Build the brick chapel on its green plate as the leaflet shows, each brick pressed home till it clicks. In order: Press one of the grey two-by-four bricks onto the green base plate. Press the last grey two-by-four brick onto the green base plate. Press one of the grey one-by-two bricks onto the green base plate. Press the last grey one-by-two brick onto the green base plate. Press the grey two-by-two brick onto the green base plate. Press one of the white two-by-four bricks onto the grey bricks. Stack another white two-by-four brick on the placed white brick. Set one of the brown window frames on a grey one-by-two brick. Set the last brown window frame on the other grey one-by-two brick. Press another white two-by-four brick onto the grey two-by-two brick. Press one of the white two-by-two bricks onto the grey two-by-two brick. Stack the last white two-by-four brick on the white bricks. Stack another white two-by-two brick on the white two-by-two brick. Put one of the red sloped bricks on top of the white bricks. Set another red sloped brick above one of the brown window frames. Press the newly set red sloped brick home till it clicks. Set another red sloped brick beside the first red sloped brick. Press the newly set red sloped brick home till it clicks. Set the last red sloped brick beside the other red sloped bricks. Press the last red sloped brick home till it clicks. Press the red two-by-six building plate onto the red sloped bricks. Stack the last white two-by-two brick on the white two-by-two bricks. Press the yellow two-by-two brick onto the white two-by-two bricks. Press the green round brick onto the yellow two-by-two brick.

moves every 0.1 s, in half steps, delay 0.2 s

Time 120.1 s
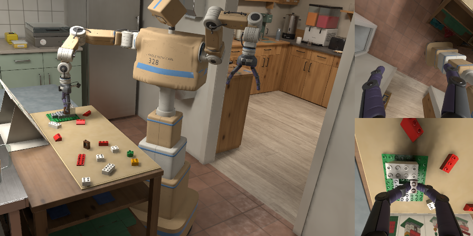C522 R359686704501600497557497418008t500487645i500512646e365591753 L592610637500600500407500536126t500575646i500426647e552540674

hold
R499498502
R499496502
hold
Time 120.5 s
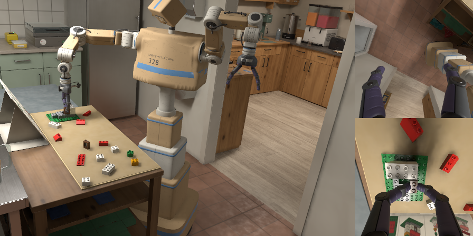C522 R359686704501600497557497418008t500487645i500512646e365591753 L592610637500600500407500536126t500575646i500426647e552540674

R501500503
R501504503
R501508503
R501512503
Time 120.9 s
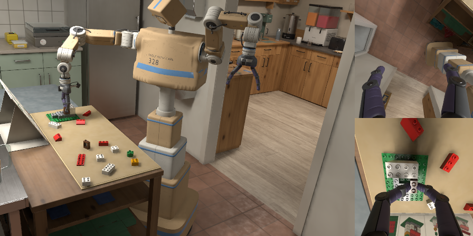C522 R359686704501600497557497418008t500487645i500512646e365591753 L592610637500600500407500536126t500575646i500426647e552540674

R500514504
R500514504
hold
R500514504503502499500
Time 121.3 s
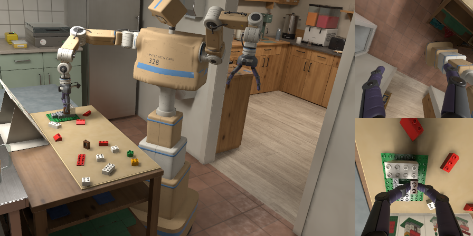C522 R359686704501600497557497418008t500487644i500512646e365591753 L592610637500600500407500536126t500575646i500426647e552540674

R500514504504502500500
hold
hold
hold
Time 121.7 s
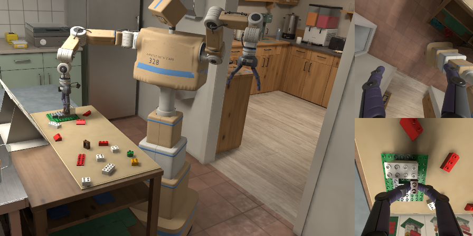C522 R359686703501600498557498418008t500488644i500512646e365591752 L592610637500600500407500536126t500575646i500426647e552540673

R500506504
R500498504
hold
R503500504
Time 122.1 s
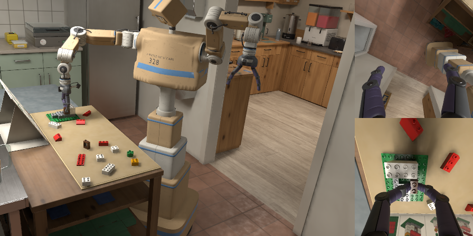C522 R359686703501600498557498418008t500488644i500512646e365591752 L592610637500600500407500536126t500575646i500426647e552540673

hold
hold
R503498506
R505496507
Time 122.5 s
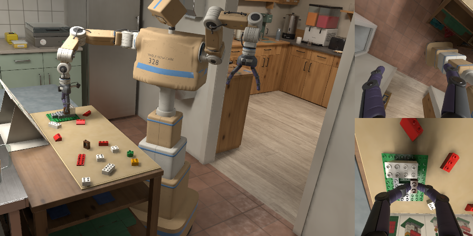C522 R359686703501600499557498418008t500487644i500512646e365591752 L592610637500600500407500536126t500575646i500426647e552540674

R505498507
hold
R501498503
hold
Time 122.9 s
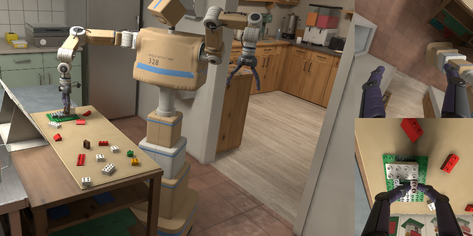C522 R359686704501600499557498418008t500487644i500512646e365591753 L592610637500600500407500536126t500575646i500426647e552540674

R502498501
R504498500
R505498503
R504498505
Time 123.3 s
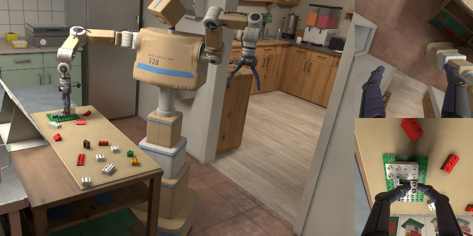C522 R359686704501600499557498418008t500487644i500512646e365591753 L592610637500600500407500536126t500575646i500426647e552540674

R502498505
R499498506
hold
R499498502
